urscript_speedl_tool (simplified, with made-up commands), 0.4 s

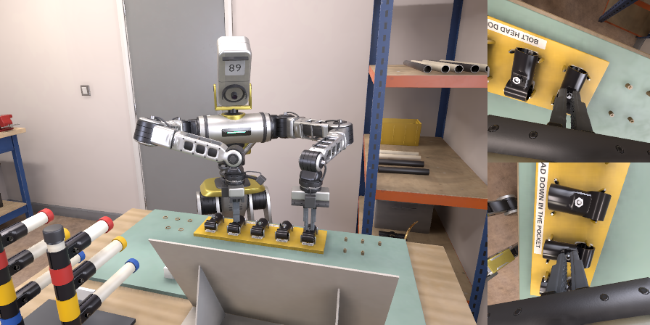R -36 513 1068, 0 100 0, 10 0 -100, 8. L 193 513 997, 0 100 -1, 98 0 -19, 8. Base. Camera 582, -1 29 96, 100 2 0

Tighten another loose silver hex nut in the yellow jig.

right: speedl(in_tool([0.001, 0.001, -0.013, 0.00, 0.00, -0.27]), a=5)
right: rq_move(223)
left: speedl(in_tool([-0.001, 0.000, -0.012, 0.01, 0.01, -0.30]), a=5)
left: rq_move(222)
set_base([0.000, 0.000, 0.000])
